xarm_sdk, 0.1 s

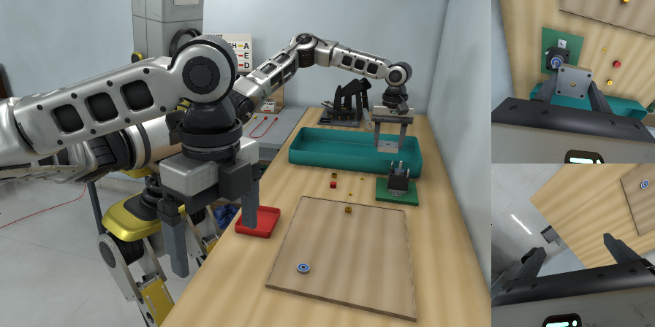R 462 -257 1099, 0 0 -100, 0 100 0, 110. L 388 532 961, 0 0 -100, -93 -36 0, 57. Base. Camera 732 -503 1369, -60 68 -42, 75 66 -3
right.set_servo_cartesian([461.9, -256.8, 1098.9, 180.0, 0.0, -180.0])
right.set_gripper_position(850)
left.set_servo_cartesian([388.0, 531.5, 961.2, -179.9, 0.1, -68.8])
left.set_gripper_position(439)
base.move(0.0, 0.0, 0.0)

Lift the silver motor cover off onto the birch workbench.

right.set_servo_cartesian([462.0, -256.6, 1098.8, 180.0, 0.0, -180.0])
left.set_servo_cartesian([352.6, 519.3, 931.2, -180.3, 0.0, -68.8])
left.set_gripper_position(361)
